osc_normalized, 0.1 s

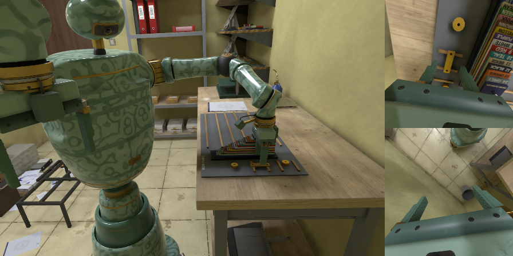R 386 -334 283, 0 0 -100, 0 100 0, 110. L 555 219 54, -1 1 -100, -54 84 1, 54. Base. Camera 753 -461 463, -53 75 -40, 82 56 -5

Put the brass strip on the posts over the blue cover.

[0.000, 0.000, 0.000, 0.000, 0.000, 0.000, -1.00, -0.002, 0.000, -0.024, -0.001, -0.006, 0.000, 0.49, 0.000, 0.000, 0.000]
